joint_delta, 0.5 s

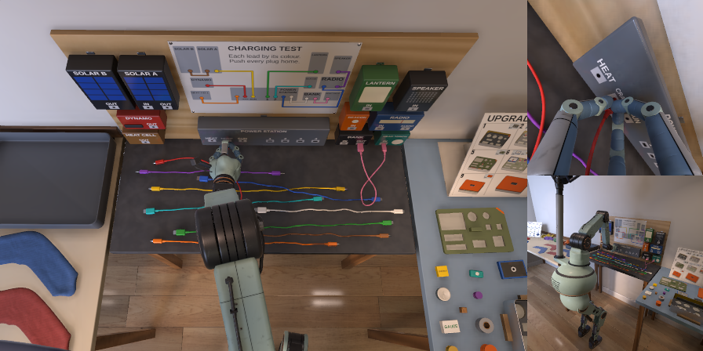R joints -19 51 104 16 -51 53, 647 188 850, 91 11 -39, 29 -84 46, 1, tips 0 -12 144, 1 1 139, -7 10 144. Torso joints 263. Base. Camera 172 38 1877, 35 3 -94, 9 -100 1

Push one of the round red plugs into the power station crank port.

R501501504498494502509t500495500i504502500m496503500
